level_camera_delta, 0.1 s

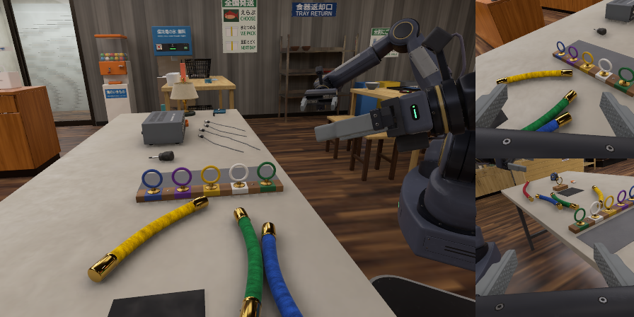R 271 166 999, -35 22 -91, -92 8 38, 90. L 150 113 432, -82 34 47, 56 22 80, 110. Camera 341, -1 33 94, 100 2 0

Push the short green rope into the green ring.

R471508465515494506464 L479523512491510490460
